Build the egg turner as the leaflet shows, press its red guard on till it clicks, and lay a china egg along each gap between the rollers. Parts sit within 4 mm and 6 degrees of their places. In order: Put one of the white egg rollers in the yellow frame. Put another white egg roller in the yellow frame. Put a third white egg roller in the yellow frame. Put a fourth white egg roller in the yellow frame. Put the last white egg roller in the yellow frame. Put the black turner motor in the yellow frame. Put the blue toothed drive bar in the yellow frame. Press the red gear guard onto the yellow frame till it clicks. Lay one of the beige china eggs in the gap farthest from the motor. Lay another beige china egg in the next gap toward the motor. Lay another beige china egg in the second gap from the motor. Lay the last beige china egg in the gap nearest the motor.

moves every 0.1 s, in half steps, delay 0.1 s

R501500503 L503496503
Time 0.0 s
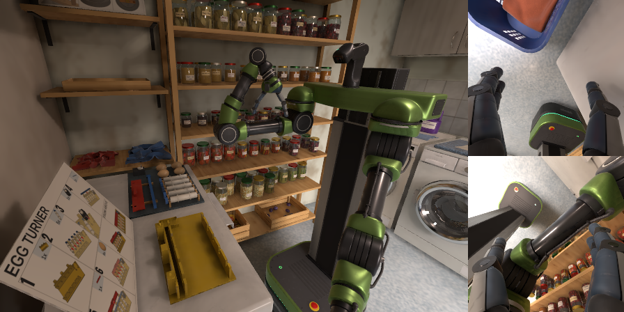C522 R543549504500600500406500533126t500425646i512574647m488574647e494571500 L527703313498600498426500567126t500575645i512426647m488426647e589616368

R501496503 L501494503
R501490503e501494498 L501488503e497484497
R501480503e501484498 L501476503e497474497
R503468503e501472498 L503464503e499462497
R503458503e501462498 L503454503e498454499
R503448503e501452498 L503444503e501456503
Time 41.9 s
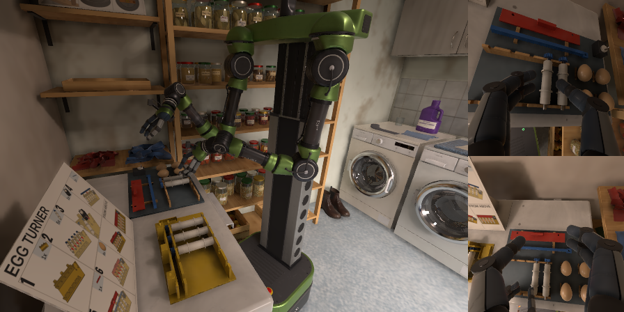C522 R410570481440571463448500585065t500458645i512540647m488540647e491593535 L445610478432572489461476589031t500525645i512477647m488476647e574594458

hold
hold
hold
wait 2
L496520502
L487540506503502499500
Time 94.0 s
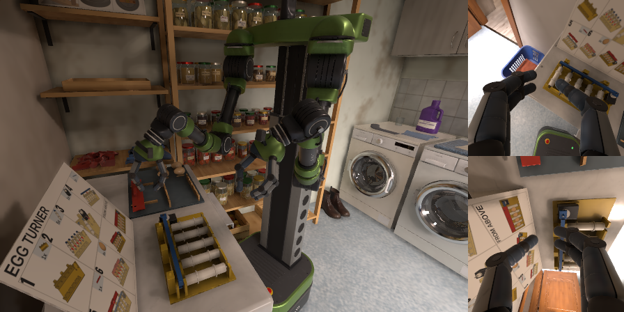C522 R431592413495598480590513541025t500479646i512520647m488520647e485584497 L510569368456571445422500562029t500524646i512477646m488477647e572595438

R422512611509502504500
R421526608512502501500
R422536607516502498500
R423544605518502495500
R425548602520502492500
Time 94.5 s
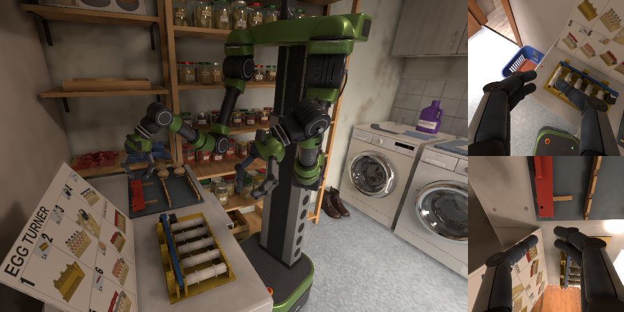C522 R413596437493599486590513541025t500479646i512520647m488520647e481588509 L510569368456571445422500562029t500524646i512477646m488477647e572595438

R430554595518502491500
R439554584517502489500
R457554561512502493500
R477550535
R492536516
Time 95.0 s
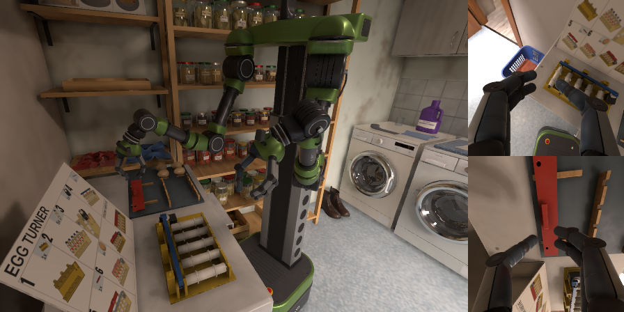C522 R399607457500600499591501541025t500479646i512520647m488520647e476588514 L509569368456571445422500562029t500524646i512477646m488477647e572595438

hold
hold
hold
R502498501500500500500
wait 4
R501498498
hold
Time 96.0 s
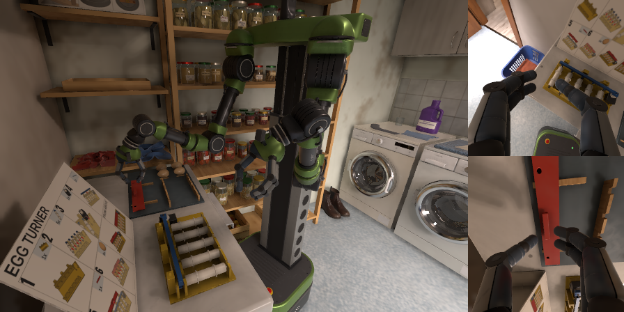C522 R398612459500600500591500541025t500479646i512520647m488520647e477589516 L509569368456571445422500562029t500524646i512477646m488477647e572595438

hold
hold
R503516502
R503534502
R504550505
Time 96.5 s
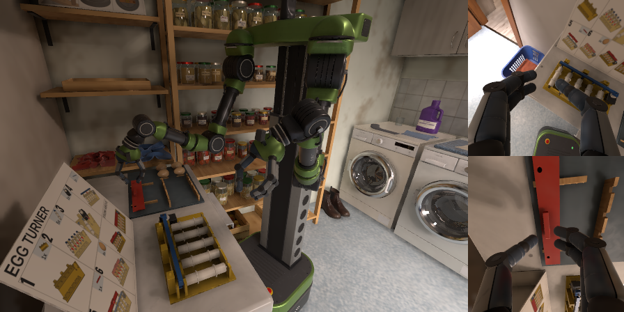C522 R398613458500600500591500541025t500479646i512520647m488520647e477589515 L509569368456571445422500562029t500524646i512477646m488477647e572595438

R502552504
R502548504
R502540501
R502524501
hold
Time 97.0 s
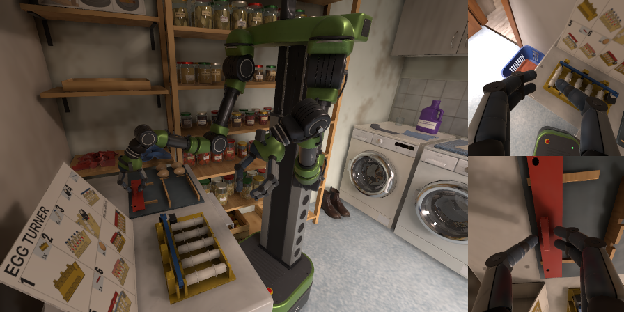C522 R398623459500600500591500541025t500479646i512520647m488520647e479590518 L509569368456571445422500562029t500524646i512477646m488477647e572595438

hold
Rt500504500i500495500m500496500
Rt500505500i500494500m500495500
Rt500505500i500494500m500495500
Rt500505500i500494500m500495500
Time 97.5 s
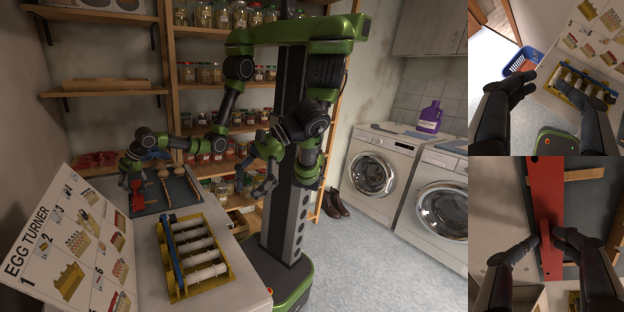C522 R398625459500600500591500541019t500481646i512517647m488518647e480590518 L509569368456571445422500562029t500524646i512477646m488477647e572595438

Rt500505500i500494500m500495500
Rt500505500i500494500m500495500
Rt500501500i500498499m500495500
Rt500505498i500495498m500496499
Rt500515493i500487494m500489495
Rt500524487i500481491m500483491
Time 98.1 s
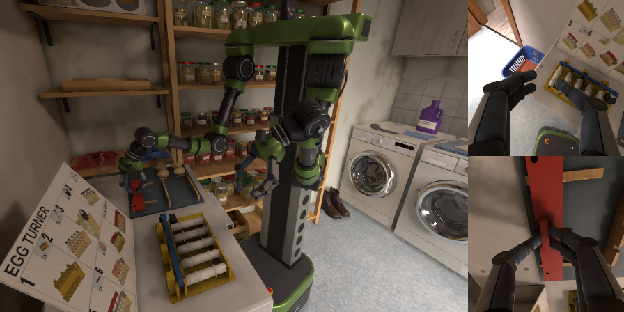C522 R398625459500600500591500541009t500486646i512512647m488512647e480590518 L510569368456571445422500562029t500524646i512477646m488477647e572595438

R501496503t500526485i500479489m500481490
R501482503i500479490
R502462501t500524487
R501434498t500523488
R507416493m500480490
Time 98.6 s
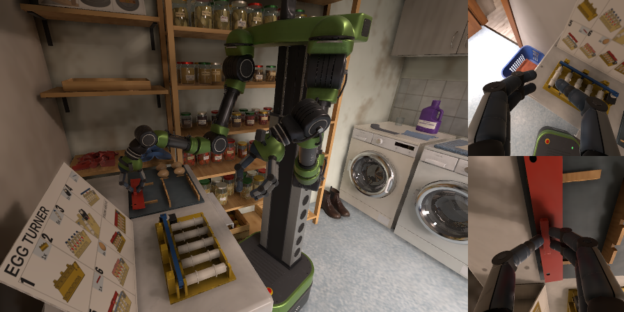C522 R398622459500600500591500541006t500489644i512511647m488511646e479590518 L509569368456571445422500562029t500524646i512477646m488477647e572595438

R522412474
R542424451
R562448424
R577474409
R583490399
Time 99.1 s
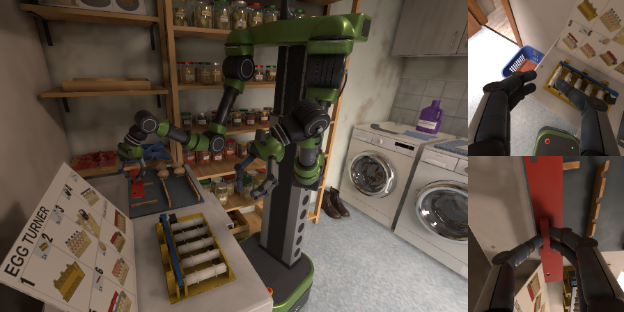C522 R404606451500600500591500541006t500489644i512511647m488511646e477587512 L509569368456571445422500562029t500524646i512477646m488477647e572595438

R586496399
R586498399
R586498399
R585498398
R585500398
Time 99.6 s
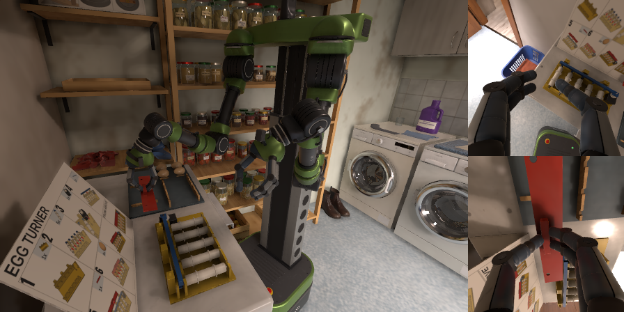C522 R422605428500600500591500541006t500489644i512511647m488511646e482585501 L510569368456571445422500562029t500524646i512477646m488477647e572595438

R585498398
R585498398
R586498399
R585498400
R580498404
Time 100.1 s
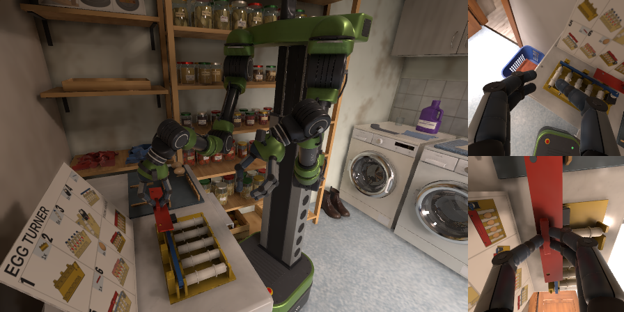C522 R441605405500600501591500540006t500489644i512511647m488511646e487579488 L510569368456571445422500562029t500524646i512477646m488477647e572595438

R571498415498502499500
R554508437
R535518461
R518518483
hold
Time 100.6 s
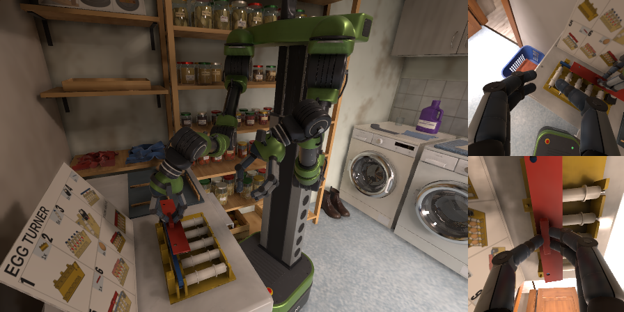C522 R455607388500600501592500540006t500489644i512511647m488511646e492571477 L510569368456571445422500562029t500524646i512477646m488477647e572595438

hold
hold
hold
hold
Rt500522489i500478489m500479489
hold
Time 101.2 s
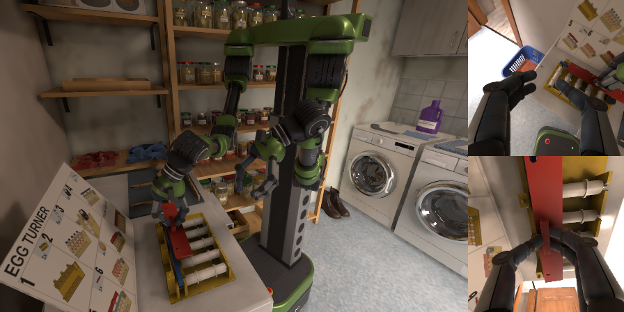C522 R456608387500600500592500540006t500489644i512511647m488511646e492571476 L510569368456571445422500562029t500524646i512477646m488477647e572595438

hold
hold
hold
R498498503
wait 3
R497498486501500498500
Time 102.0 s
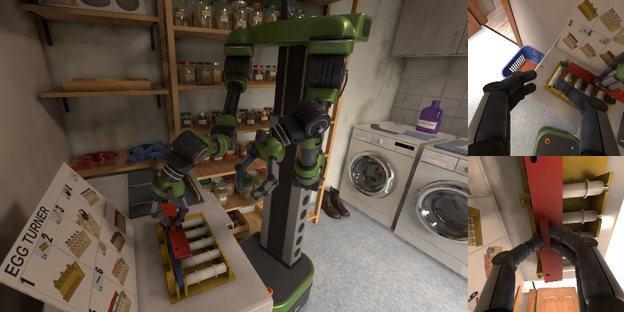C522 R455609387500600500592500540006t500488644i512511647m488511646e492571476 L510569368456571445422500562029t500524646i512477646m488477647e572595438

R495500468502500497500
R490500446503498495500
R489504437504498493500
R490508446
R494512465502500497500
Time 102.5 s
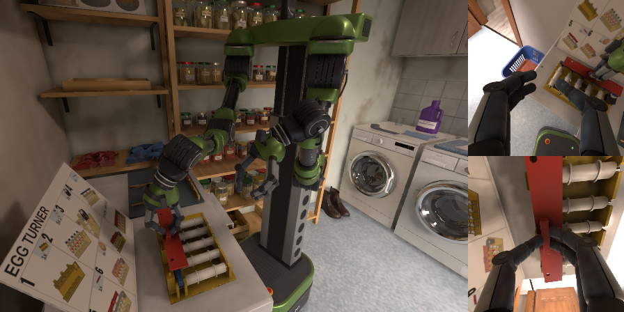C522 R454609377504600503591496540006t500488644i512511647m488511646e490561468 L510569368456571445422500562029t500524646i512477646m488477647e572595438

R498510484
hold
hold
hold
hold
hold
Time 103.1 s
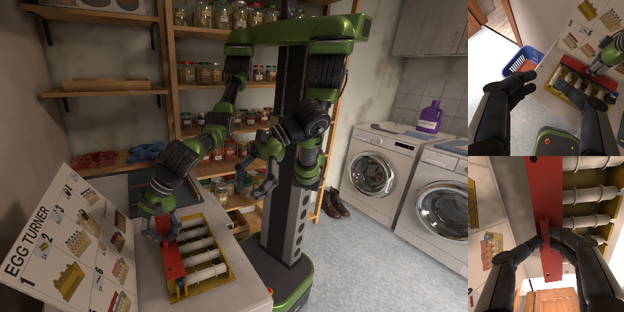C522 R453611374504600504591494540006t500488644i512511647m488511646e488554463 L510569368456571445422500562029t500524646i512477646m488477647e572595439

R501502503
R501508506
R501510506
R501512506
R501512503
R501512503
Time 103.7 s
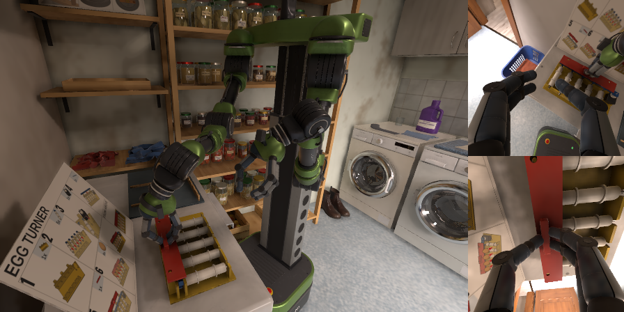C522 R453613374504600504591494540006t500488644i512511647m488511646e488554463 L510569368456571445422500562029t500524646i512477646m488477647e572595439

R501512503
R499512504498502499500
R499514504
R499518504
R499524504
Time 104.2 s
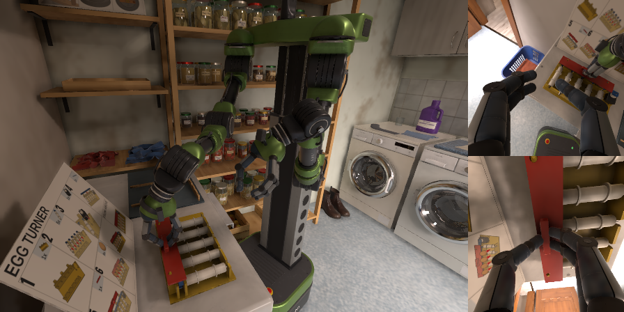C522 R454615374505600503592495540006t500488644i512511646m488511646e488553463 L510569368456571445422500562029t500524646i512477646m488477647e572595439

R499528504
R499532504t500523487i500479490m500481491
R499536504
R499500502
R501500503
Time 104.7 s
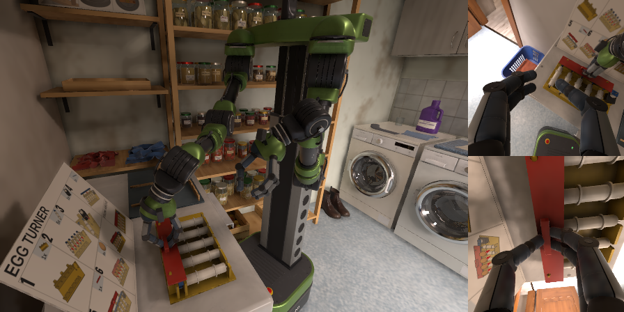C522 R453616374505600502592495540005t500490643i512512646m488512646e488552462 L510569368456571445422500562029t500524646i512477646m488477647e572595438

hold
hold
hold
hold
R501500506t500516493i500484494m500486495
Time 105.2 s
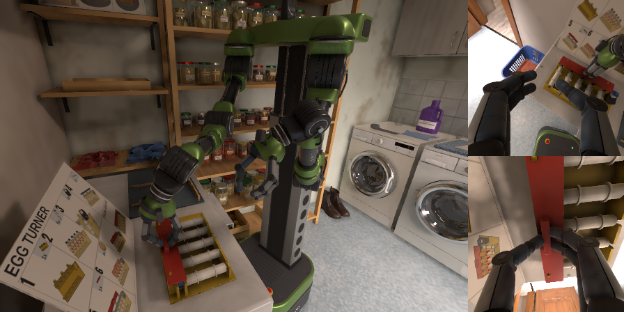C522 R453615374505600503592494540006t500489643i512512646m488512646e488553463 L510569368456571445422500562029t500524646i512477646m488477647e572595438

Rt500505498i500495499m500496499
Rt500499500i500501500m500501500
Rt500498500i500502500m500502500
Rt500497500i500503500m500503500
Ri500503500m500503500
